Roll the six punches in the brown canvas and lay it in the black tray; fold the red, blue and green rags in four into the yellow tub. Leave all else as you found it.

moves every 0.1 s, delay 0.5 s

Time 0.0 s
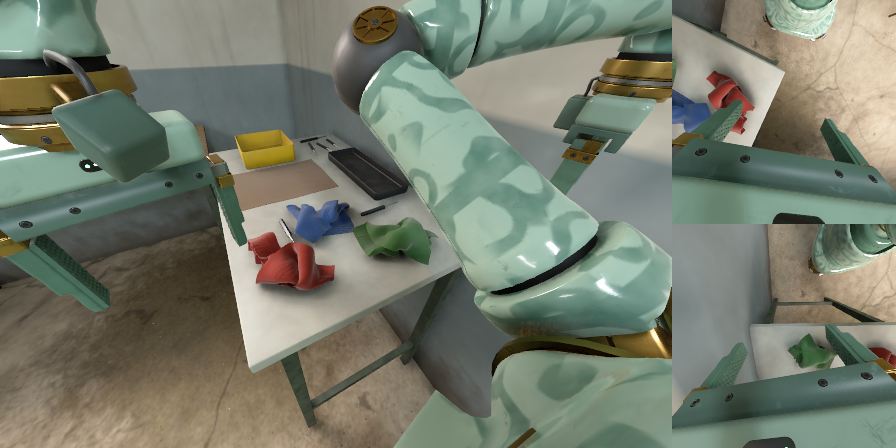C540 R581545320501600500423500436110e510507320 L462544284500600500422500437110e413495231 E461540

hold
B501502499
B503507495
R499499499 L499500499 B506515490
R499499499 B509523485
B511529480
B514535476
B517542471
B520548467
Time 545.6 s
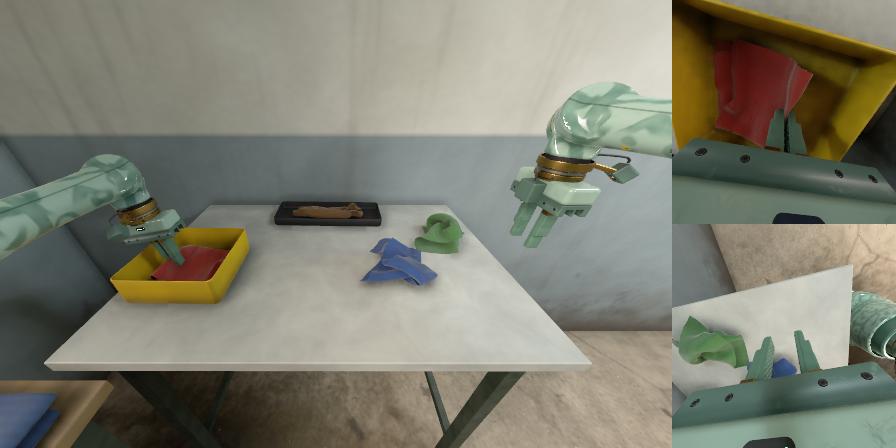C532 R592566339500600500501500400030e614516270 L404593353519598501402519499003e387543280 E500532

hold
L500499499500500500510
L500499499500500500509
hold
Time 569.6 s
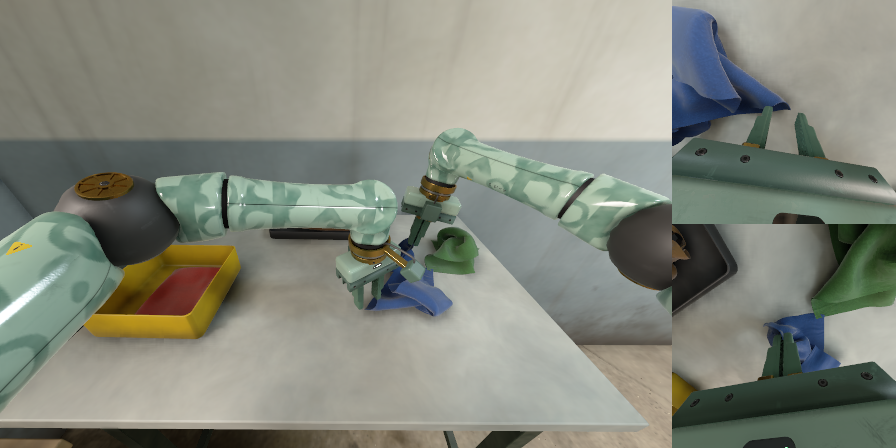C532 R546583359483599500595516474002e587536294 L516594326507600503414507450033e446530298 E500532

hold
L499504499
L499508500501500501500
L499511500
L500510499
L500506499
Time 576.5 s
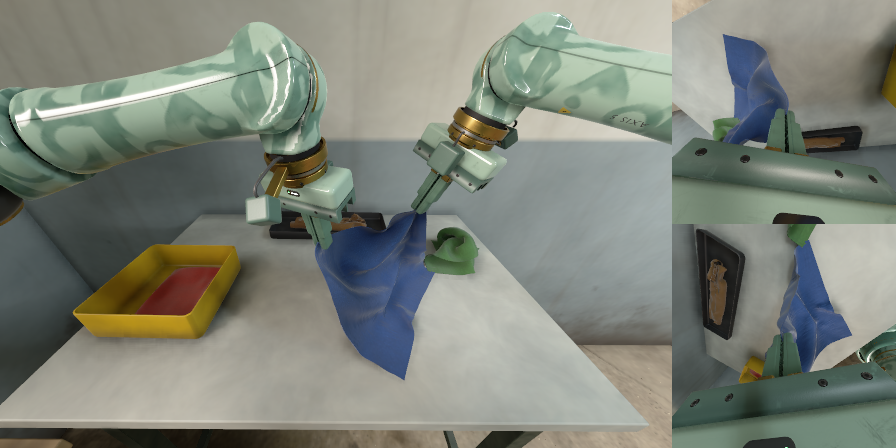C532 R536547337471593520557534425002e604515279 L495553320517596522416502554002e417517291 E500532

R496488488499507503500 L491485495504513502500
R496488488499507503500 L491485494504512502500
R495488488499507503500 L491485494504512503500e493500497
R495488487499507503500 L491486495504513503500
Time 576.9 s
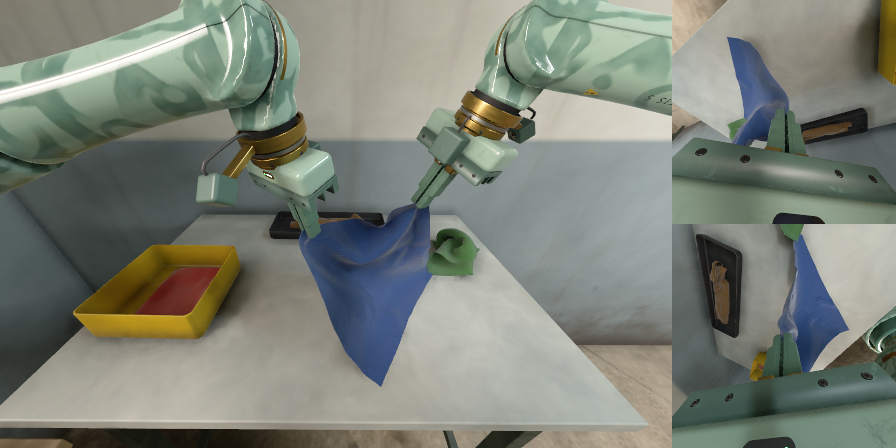C532 R534542332469593522547535419002e605511276 L490546318519595525428497569002e413516289 E500532

R496488487499507503500 L491487495504513503500
R496489486499507503500 L491487495505512503500
R496488486499507503500 L491486494505512504500
R496488486499507503500 L491486494504512504500
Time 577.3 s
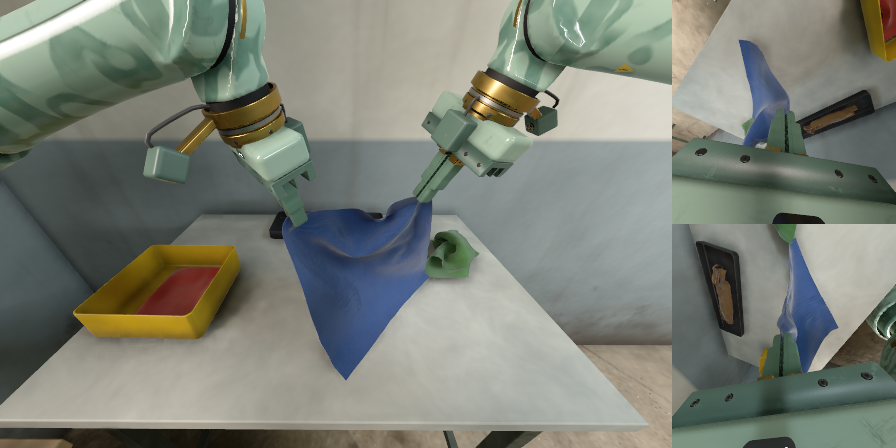C532 R532537327469592525536536414002e605508273 L486540316521594527442490581002e409515287 E500532

R496488487499507503500 L491486494504512503500
R496488487499507503500e500497496 L491486494505512503500
R495488486499507503500e500498497 L491486494505513503500
R496489486499507503500e500498497 L492486495504513503500
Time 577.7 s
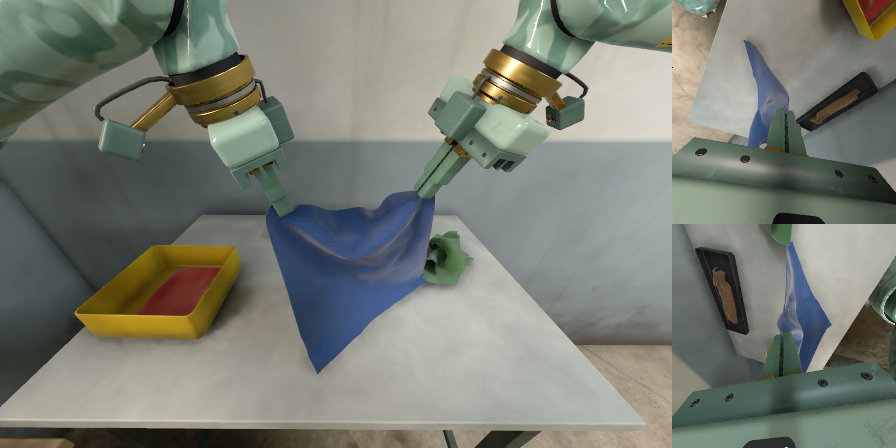C532 R530533322467591527525536410002e606505270 L482535314522593529458482589002e406515286 E500532

R496488486499507503500e500498498 L491486495504512503500
R497489488499507503500e500499499 L492487495504511503500
R497491490499506502500e499498499 L493489495504510503500
R498493492499504501500e499499500 L495492497503507502500
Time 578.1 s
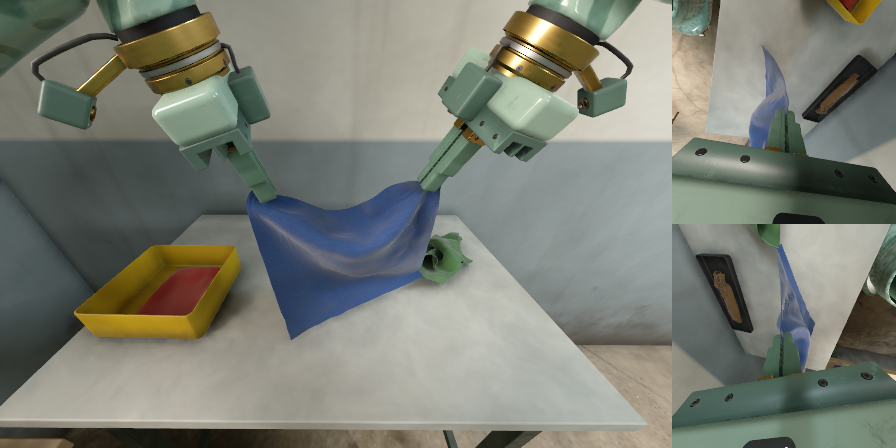C532 R528528316466589529514536408002e607502267 L479529312523592532476474594002e404514284 E500532

R498495495499502501500e499500501 L497495498502504501500
Re500501501
R500499499 L500499499500501500500
hold
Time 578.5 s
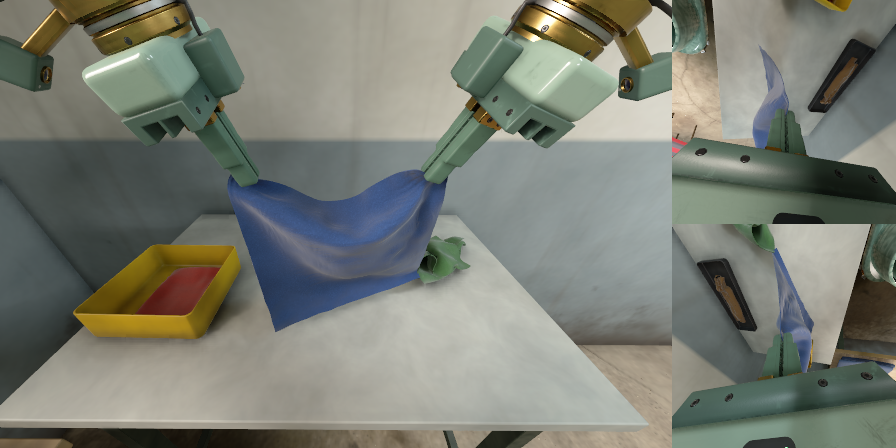C532 R527523311466588532503535406002e607501266 L475523310525591533494467594002e402513282 E500532

hold
hold
R500500499501501500500
hold
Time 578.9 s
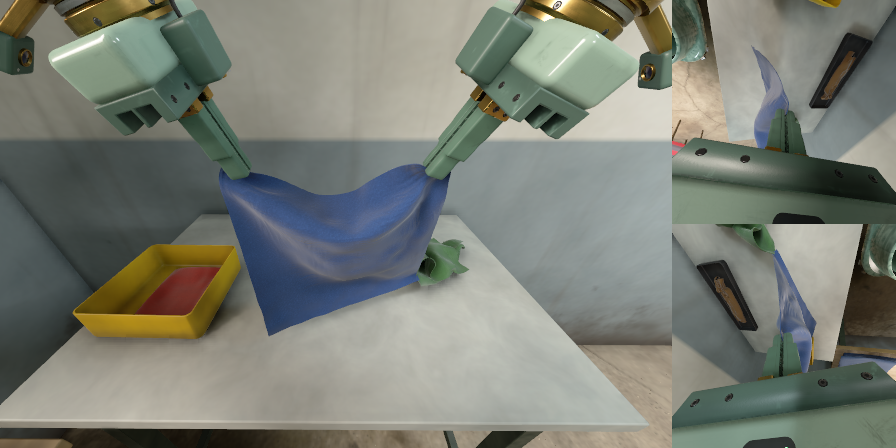C532 R526521309466588532500534406002e607500266 L474521309526591534500465594002e401513281 E500532

R500499499500500500500
hold
hold
hold
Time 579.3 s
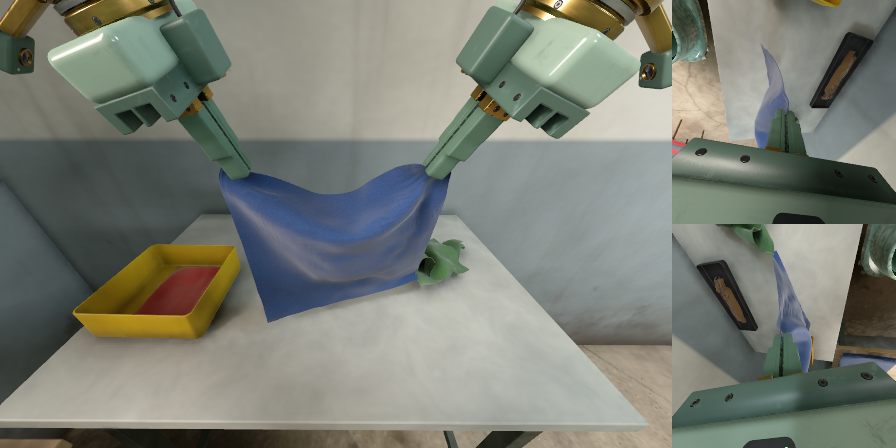C532 R526521309466588532500534406002e607500266 L474521309526591533500465594002e401513281 E500532

hold
hold
hold
hold
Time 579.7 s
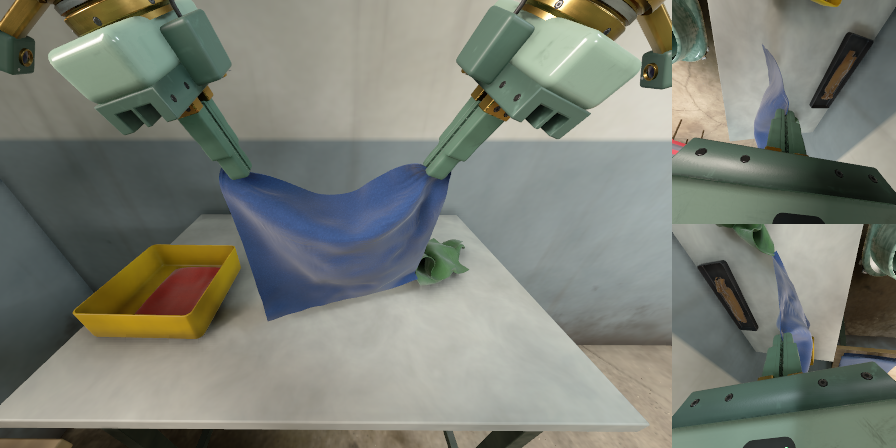C532 R526521309466588532500534406002e607500266 L474521309526591533500465594002e401513281 E500532

hold
hold
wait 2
R499501497 L498500497
R497502493 L495501493
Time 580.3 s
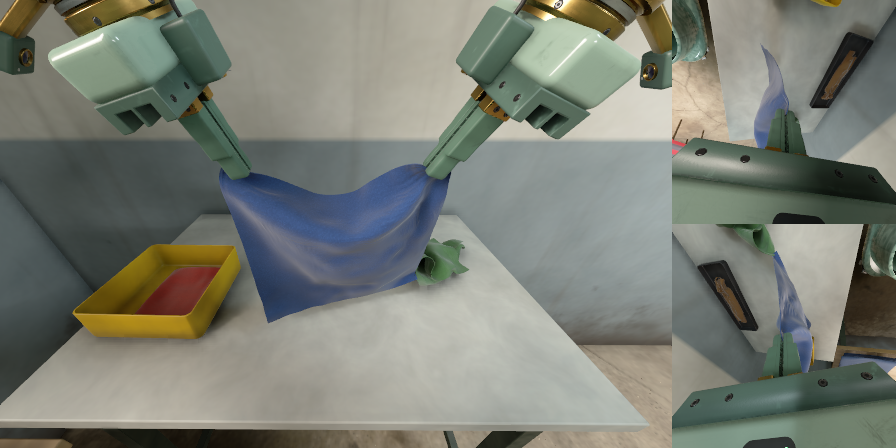C532 R526521309466588532500534406002e607500266 L474521309526591533500465594002e401513281 E500532

R495503488501501499500 L492501489501500501500
R494504483 L489501485
R493506479501501499500e500499499 L487502482501500501500
R492507477502500499500e500501501 L485503480
R492508477502500499500e499499500 L485503479501500501500
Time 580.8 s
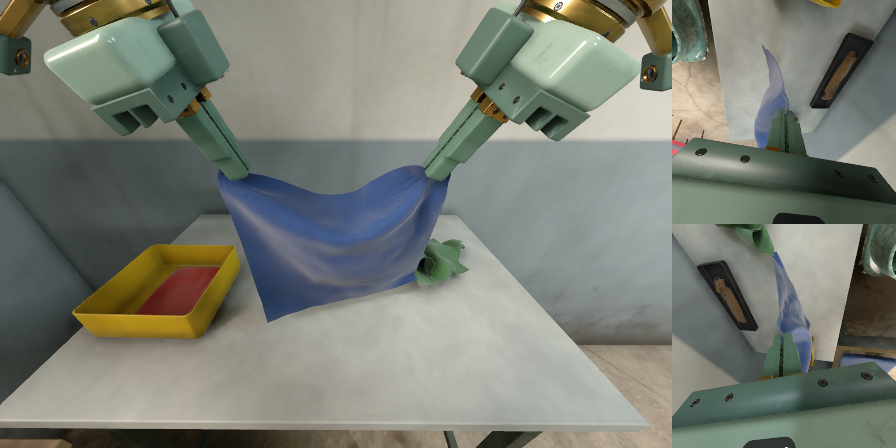C532 R526522309466588532500534406002e607500265 L473521308526591533500465594002e400513281 E500532

R492507476501501499500e498495497 L486503478
R493507475500501498500e497496499 L487504477500500501500
R494507475e496498501 L487505478500500502500
R495508476500500498500e497496499 L488505478e485493478
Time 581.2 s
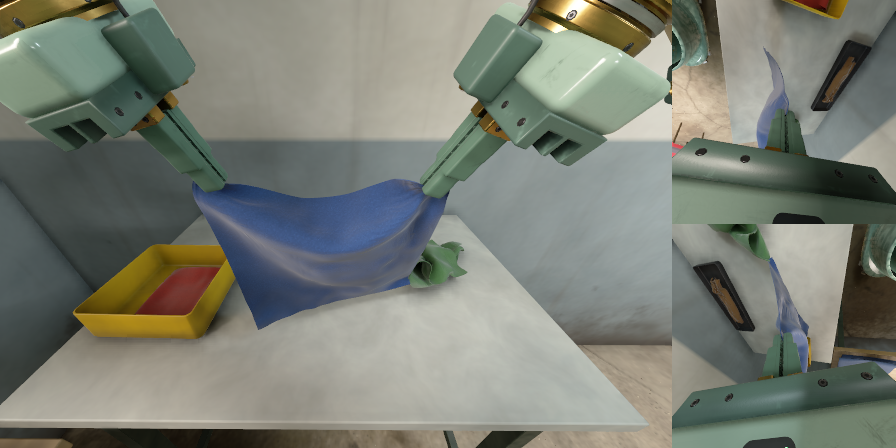C532 R523524301468588534499536407002e607500264 L468522302525590535500464593002e395513278 E500532

R496507476e497494497 L490505477500500502500e482485467
R496506477500501499500e496496499 L491504477e483481460
R497505480e495498503 L492504481500500501500e486479455
R498504486499500499500e496499503 L494503487e491480458
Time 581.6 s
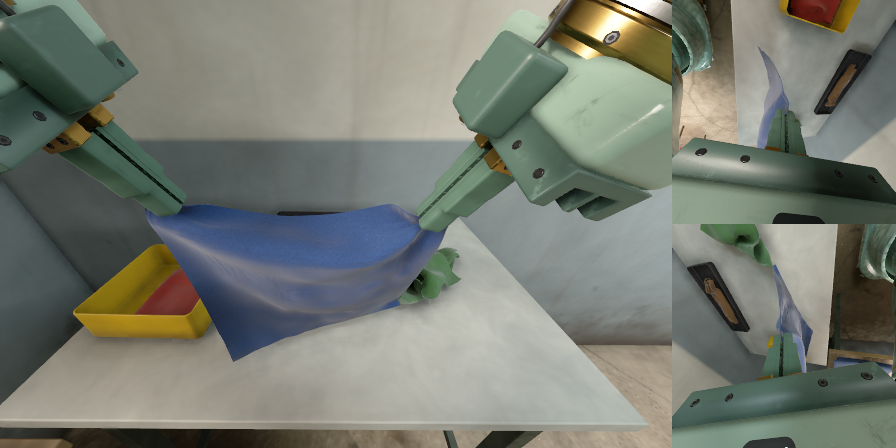C532 R520527291470588536499538407002e606498264 L462524293524590537500462593002e388513272 E500532

R499503491 L496501491e495485466
R500501495 L498500495500499500500e498491480
Le500496493
hold
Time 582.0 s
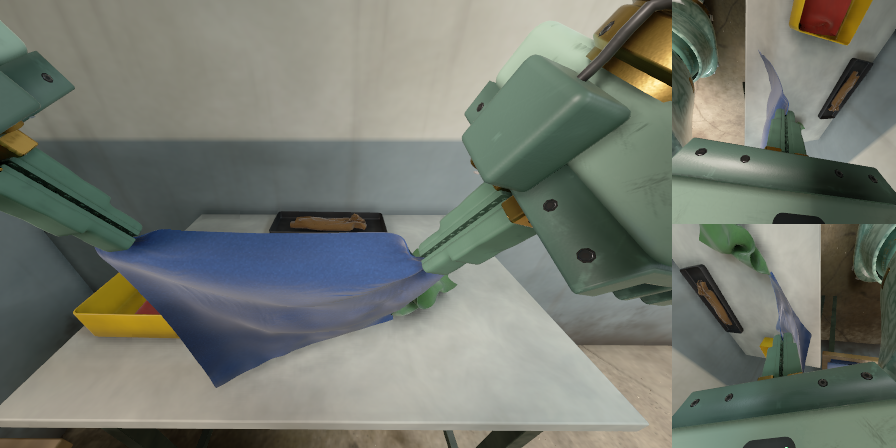C532 R518530281472588537499538408002e605496264 L458527284521590537501462592002e381508259 E500532

R500500500
hold
hold
hold
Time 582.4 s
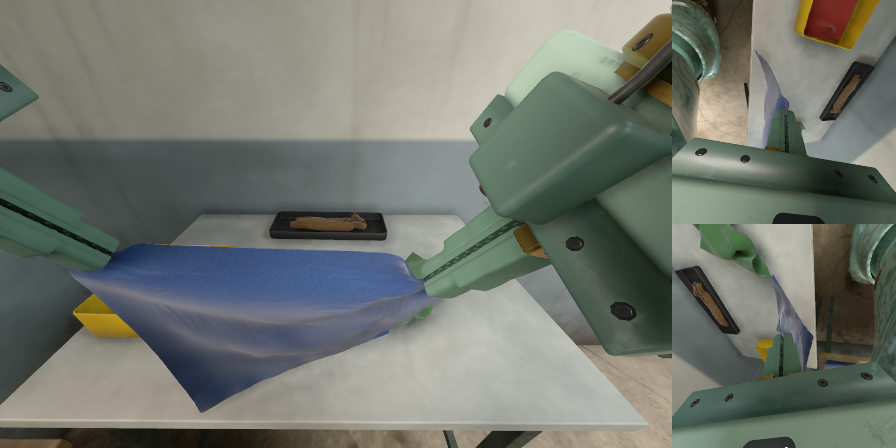C532 R518531278472589536499538407002e604496264 L457528281521591537500462593002e378502245 E500532

hold
hold
hold
hold
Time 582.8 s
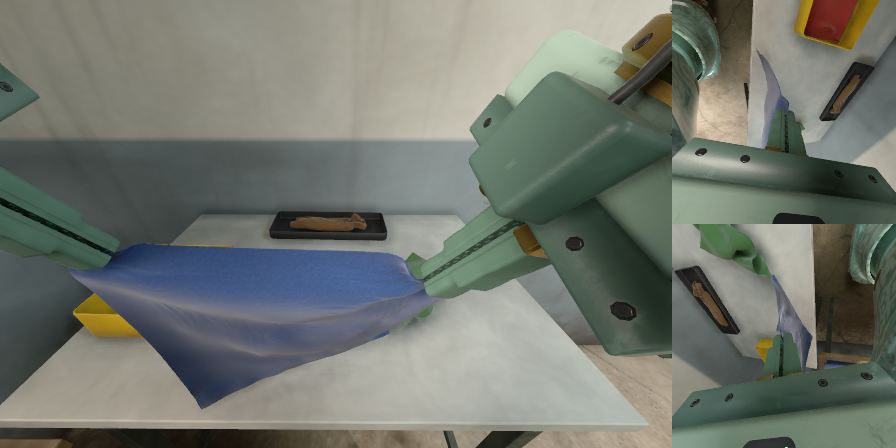C532 R518532278472589536499538407002e604496264 L457528281521591537500462593002e379501244 E500532

hold
hold
hold
hold
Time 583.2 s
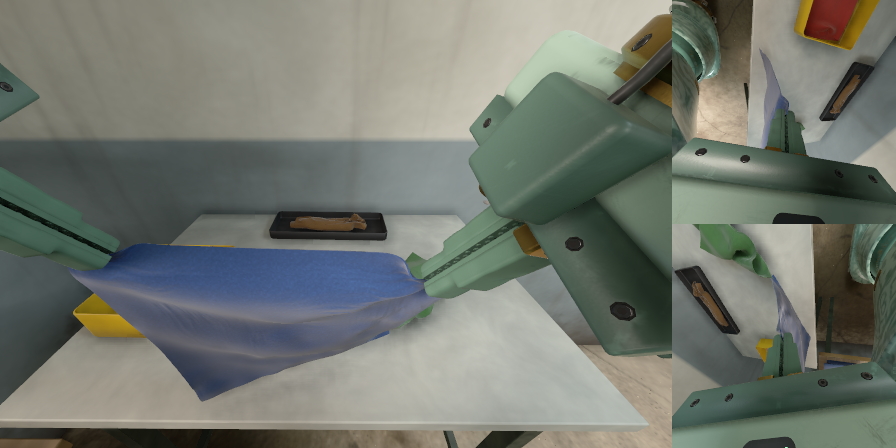C532 R518532278472589536499537407002e604496264 L457528281521591537500462593002e379501244 E500532

hold
R500500503 L500500503
R500500508 L500502507499501500500e501504509
R500500515 L499505514e502508516
R500500520499500500500 L499506520498500500500e502510520
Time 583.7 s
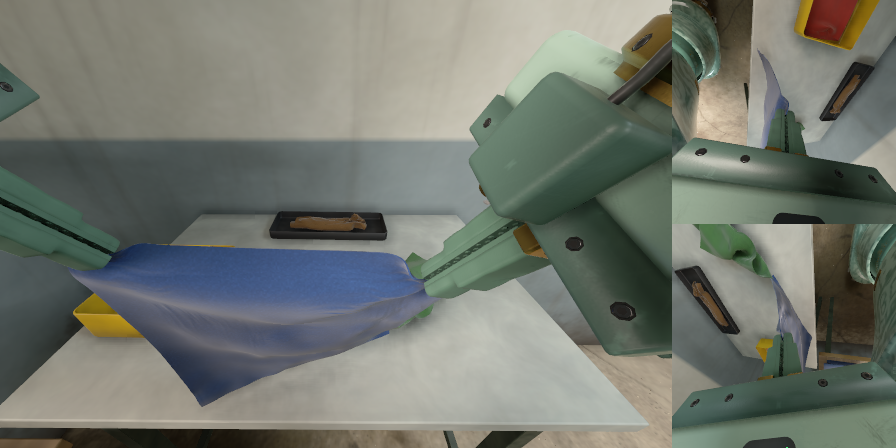C532 R518532278472589536499538407002e604496264 L457528281521591537500462593002e379501244 E500532

R501500524498500500500 L499508523498500501500e503512523
R501501528498500500500 L499509526498500501500e504514525
R501503529 L499510527499500500500e503514521
R500505529499501500500 L499511527499500500500
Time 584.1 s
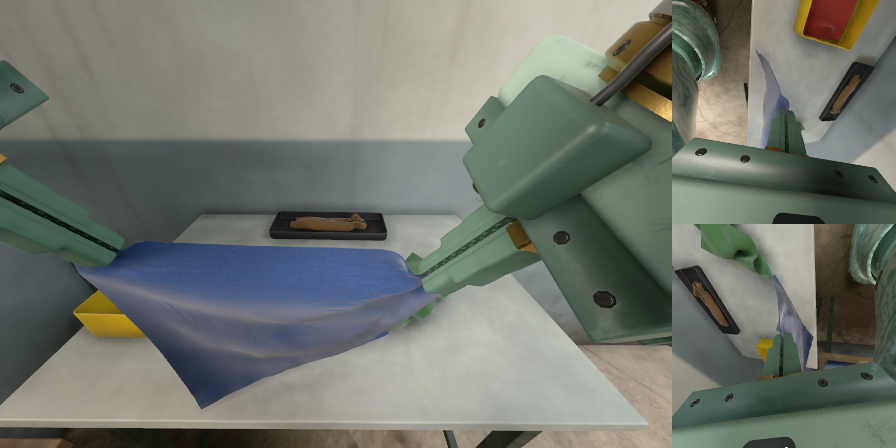C532 R518532280472589536500537407002e604497265 L457528282521591536500463593002e379502246 E500532

R500506528499501500500 L500512526499500500500
R501507528499500500500 L500512527499500500500
R501509527499500500500 L500512526499500500500
R500511527499500500500 L500512525499500500500
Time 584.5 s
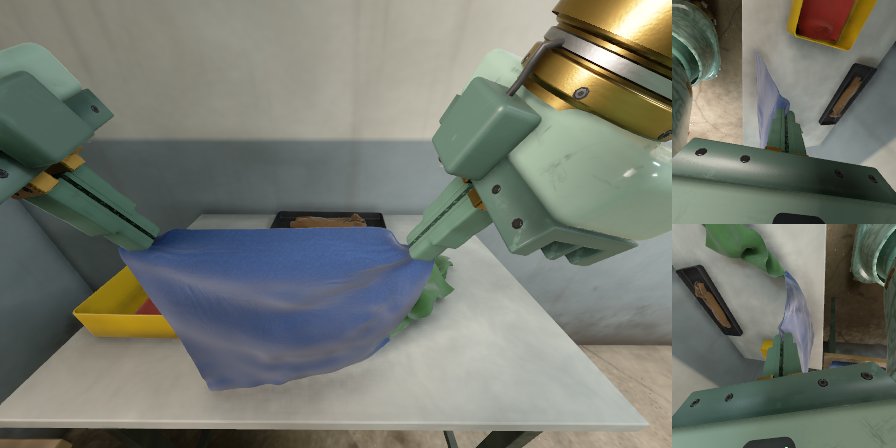C532 R518532290472590533500535406002e603501269 L456531292520592533501466594002e380507255 E500532

R500512526499500500500 L500513526499500500500
R500514525499501500500 L500514526
R500516524499501500500 L500515526499500500500
R500517523499500500500 L500514525
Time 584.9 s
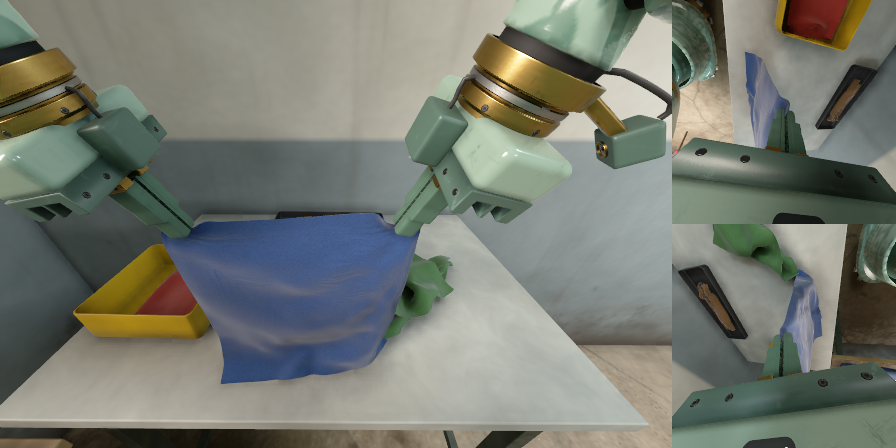C532 R518535303472591531500533405002e602506275 L456537304521593531501469595002e382511263 E500532

R501518523499500500500 L500514525499500500500
R501518522499500500500 L500515524499500501500
R501518522499500500500 L499515524499500501500
R500518523498500500500 L500515525499500500500
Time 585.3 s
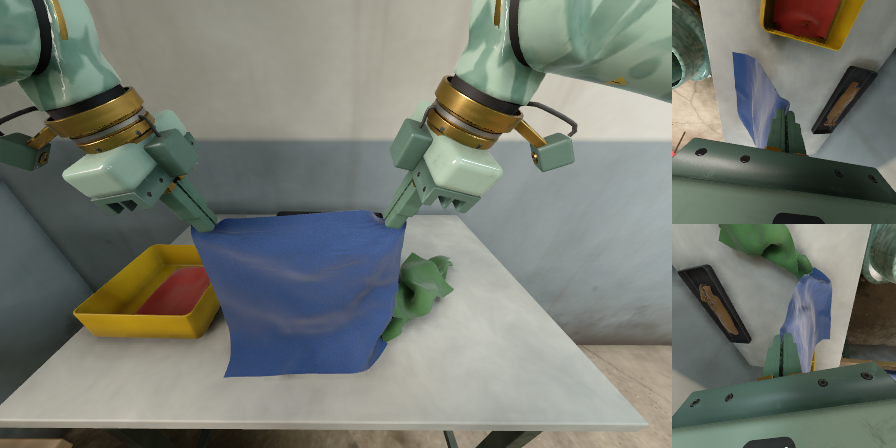C532 R518540314473592529500530405002e600511280 L456543315521594528501471596002e384515269 E500532

R500518523 L500515525499500500500
R500517523499501500500 L500515524499500500500
R501517523499501500500 L500515524499500500500
R500517523499500500500 L500515523499500500500
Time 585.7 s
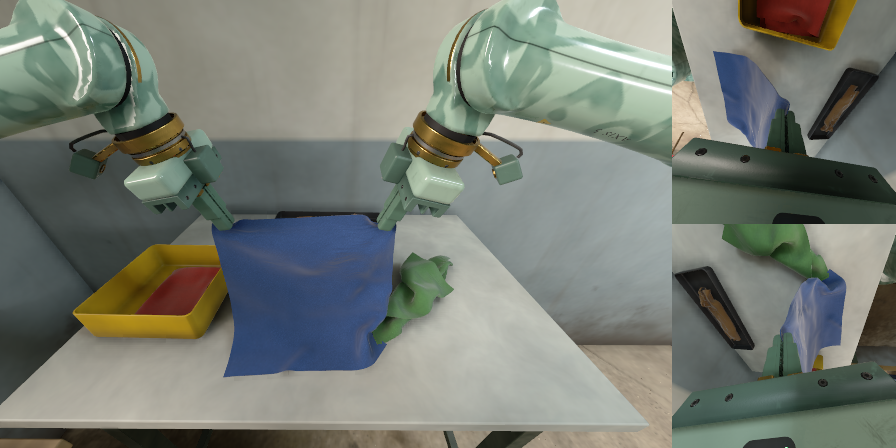C532 R518548324473592527500528404002e598518284 L456549326521594526501473596002e387520274 E500532

R500517523499500500500 L499516524499500500500
R500517523498500500500 L499516524499500500500
R501517523 L500516524499500500500
R501516524499500500500 L500516523499500500500
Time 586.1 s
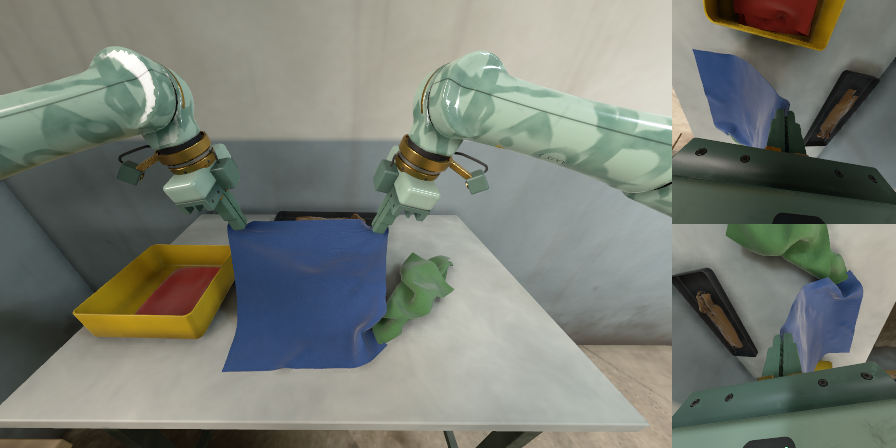C532 R518557335473593525500525403002e595524288 L456556337521595524501476597002e391524280 E500532

R500517524498501500500 L500517523499500501500
R500517522498501500500 L500516522499500501500
R500515520499500500500 L500515520499500500500
R501513517499500500500 L500513517499500500500
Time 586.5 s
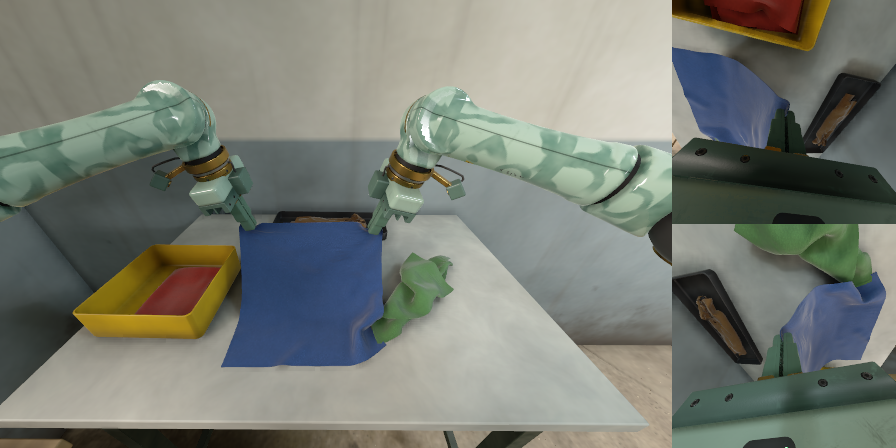C532 R518564345473594522500522403002e590530292 L456563348521596521501478598002e397529285 E500532

R501509513 L500509513
R500505508 L500505508
R500502503 L500501503500499500500
R500500500
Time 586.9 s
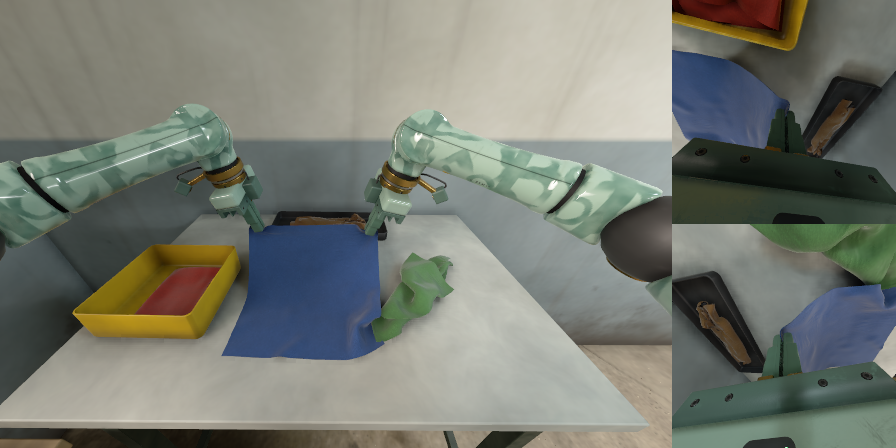C532 R518572355473594519499519402002e584535295 L457571358521596518501481598002e404533290 E500532

hold
hold
hold
R500498496 L499498496
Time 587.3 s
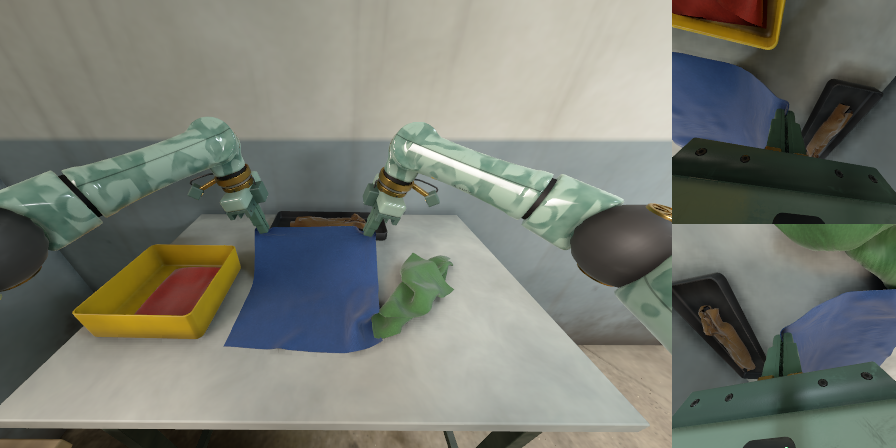C532 R518577361472595517500518402002e579538297 L457576364521596517501482598002e409536293 E500532

R500497493 L499497493
R500495487499500500500 L499494487
R500493482 L499492482e486491492
R500492479 L499491477
R499491476 L498491474
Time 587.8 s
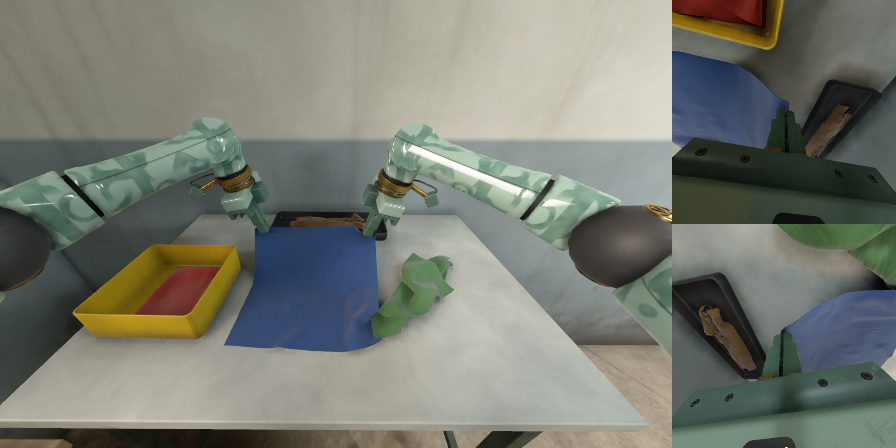C532 R518577361472594518500518402002e579538297 L457576364521596517500483598002e409536293 E500532

R499493475 L498493474
R499496475 L498495474
R499499475 L499498474
R499501474499500499500 L499501473
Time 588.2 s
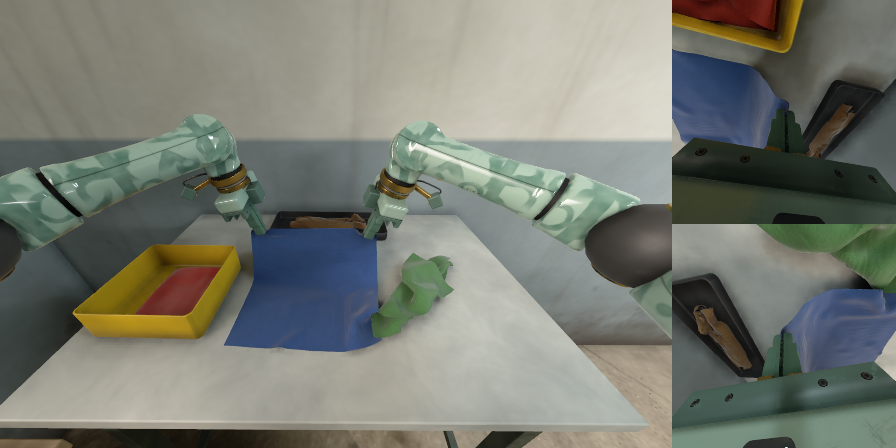C532 R518575356472594517499518402002e583537296 L456574358521596517500482598002e405534291 E500532

R500503474 L498504473
R499506475 L498506473
R499507476 L499508474
R499509476 L498510475
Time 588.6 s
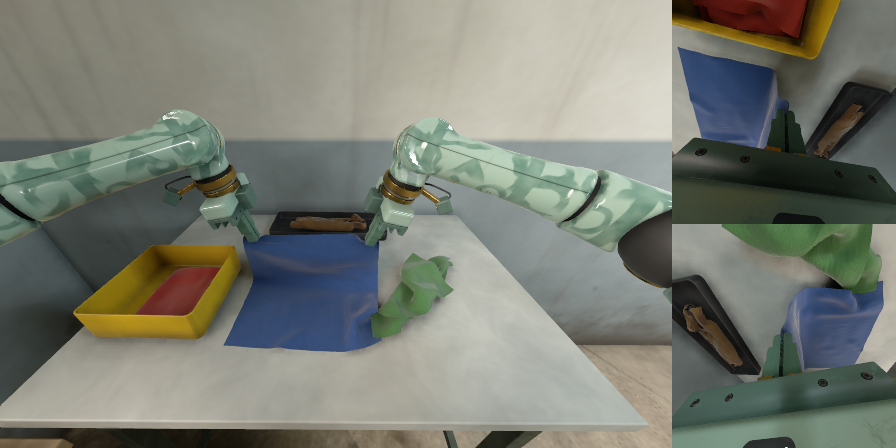C532 R517573345472594518499518402002e589535293 L456571348521596518500482598002e397532286 E500532

R499510478 L498511476
R499513478 L499514477
R500515479499500500500 L498516479
R499516480e507504497 L498517480
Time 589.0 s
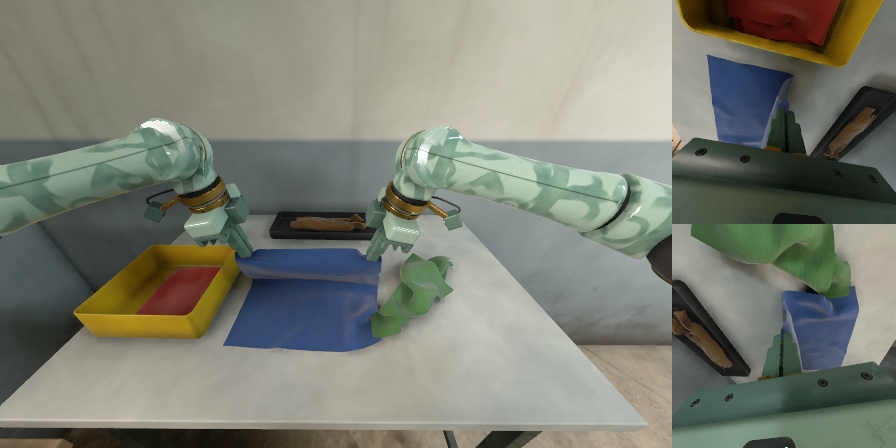C532 R517575335473595517500518402002e594535291 L455573336521596518500482598002e390532281 E500532

R499516481 L499518480
R499516481 L499519480
R499517482 L499519482
R499518484 L498520483
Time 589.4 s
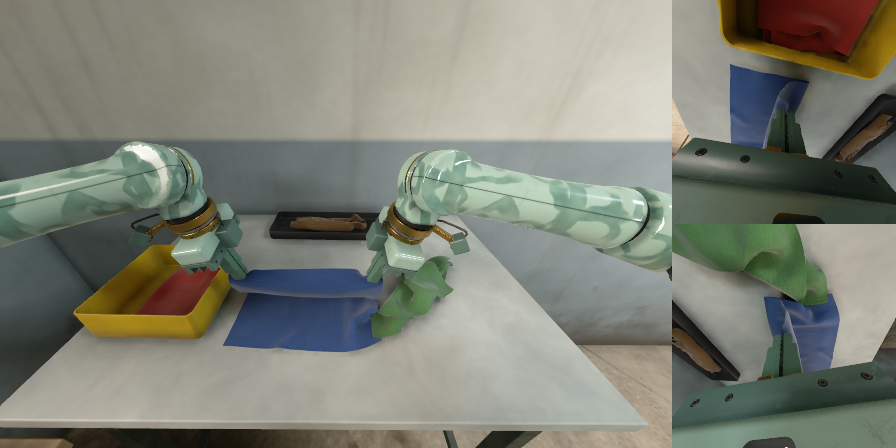C532 R517580326473595517499518402002e598536289 L455579327521596517500482598002e385535277 E500532

R500518486 L499519485
R500515487 L499517488
R500511490 L499512491
R500507494 L499507494
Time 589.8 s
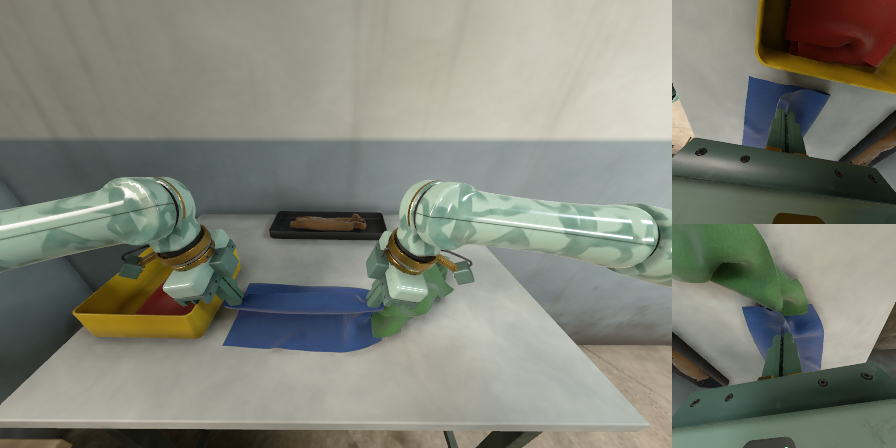C532 R516587317473595517499517401002e600538288 L454587318521596517500482598002e381538273 E500532

R501503497 L500504496
hold
hold
hold
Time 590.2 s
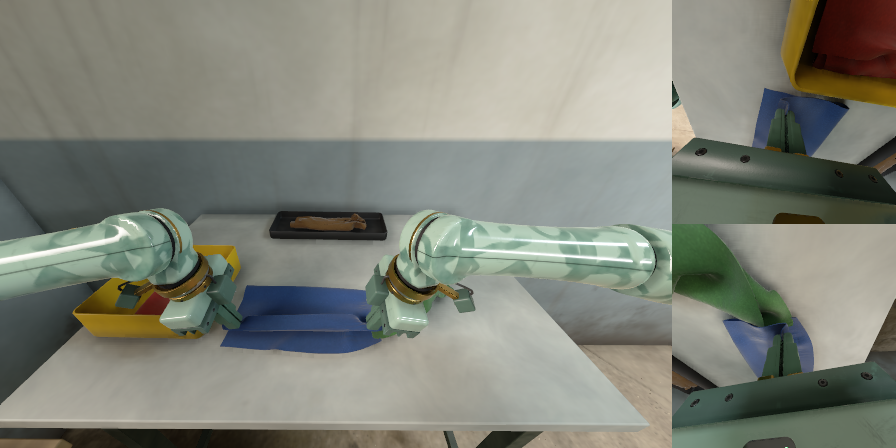C532 R516594312473595517499517401002e601542288 L454595313521596517500483598002e378542270 E500532

R500500497500499500512 L500499498500500500512
R500500495 L500499496
L501499496
hold
hold
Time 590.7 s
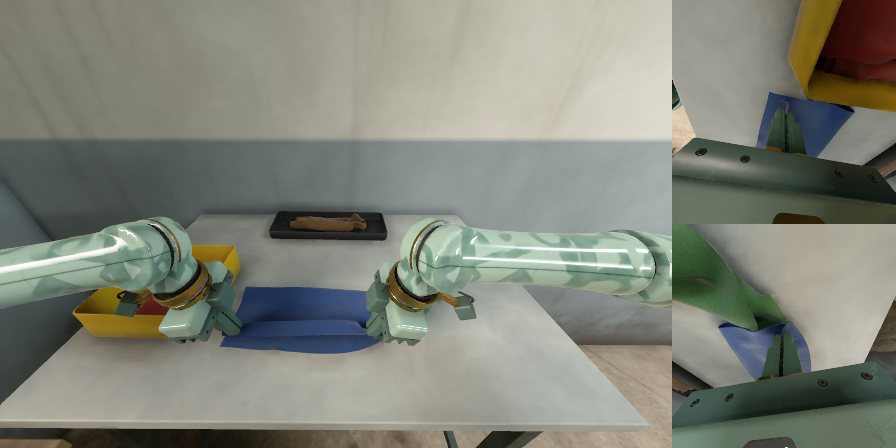C532 R516596311473595516499517401002e602544287 L454596312521596517500483598002e377544270 E500532

hold
hold
hold
R499500497 L500499497
